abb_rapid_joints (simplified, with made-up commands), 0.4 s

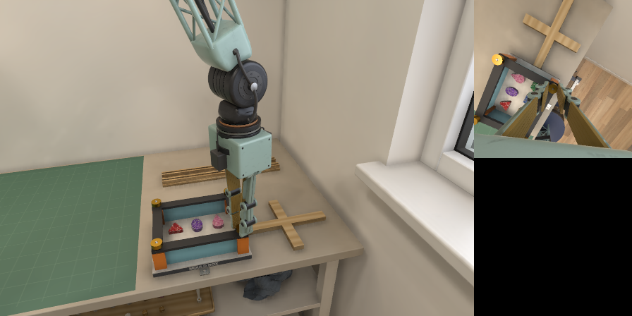R joints 16 41 114 0 24 0, 703 -192 905, 0 0 -100, -27 -96 0, 24. Torso joints 167. Base. Camera 263 -578 1404, 65 58 -48, 66 -75 -3
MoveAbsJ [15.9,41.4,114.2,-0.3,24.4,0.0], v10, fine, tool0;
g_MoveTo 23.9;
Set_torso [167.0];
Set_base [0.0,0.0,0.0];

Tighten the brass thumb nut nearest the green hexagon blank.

MoveAbsJ [15.9,41.3,114.2,-0.3,24.4,37.1], v10, fine, tool0;
g_MoveTo 0.2;
